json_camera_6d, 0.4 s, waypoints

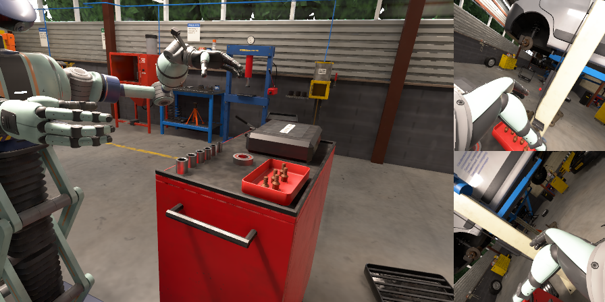R -224 -65 450, 81 -11 57, 57 34 -75, 96, tips 15 -12 123, 21 106 124, 4 106 125, -13 107 122. L -15 -246 806, 35 71 -61, -94 24 -26, 96, tips 15 12 123, 21 -106 124, 4 -106 125, -13 -107 122. Camera 1343, 6 -95 -32
{"right": {"position": [-0.224, -0.065, 0.450], "rotation": [0.109, -0.934, -0.341, 0.572, 0.340, -0.746], "gripper": 0.096, "thumb": [0.015, -0.012, 0.123], "index": [0.021, 0.106, 0.124], "middle": [0.004, 0.106, 0.125], "ring": [-0.013, 0.107, 0.122]}, "left": {"position": [-0.015, -0.246, 0.806], "rotation": [0.042, -0.665, -0.746, -0.935, 0.236, -0.263], "gripper": 0.096, "thumb": [0.015, 0.012, 0.123], "index": [0.021, -0.106, 0.124], "middle": [0.004, -0.106, 0.125], "ring": [-0.013, -0.107, 0.122]}}

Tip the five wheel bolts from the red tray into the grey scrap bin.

{"right": {"position": [-0.224, -0.065, 0.450], "rotation": [0.108, -0.934, -0.341, 0.573, 0.339, -0.746], "gripper": 0.096, "thumb": [0.015, -0.012, 0.123], "index": [0.021, 0.106, 0.124], "middle": [0.004, 0.106, 0.125], "ring": [-0.013, 0.107, 0.122]}, "left": {"position": [0.042, -0.136, 0.788], "rotation": [-0.190, -0.322, -0.928, -0.924, 0.377, 0.058], "gripper": 0.096, "thumb": [0.015, 0.012, 0.123], "index": [0.021, -0.106, 0.124], "middle": [0.004, -0.106, 0.125], "ring": [-0.013, -0.107, 0.122]}}
